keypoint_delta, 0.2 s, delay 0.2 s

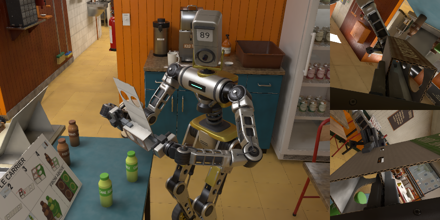R -152 696 1264, 65 0 -76, -26 -94 -23, 2. L -57 721 1218, -65 1 76, -70 36 -61, 2. Base. Camera 1744, 0 44 90, 100 -1 0

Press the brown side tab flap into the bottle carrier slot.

R496502496501495501504504503 L500500499502499501495502496 B500500500
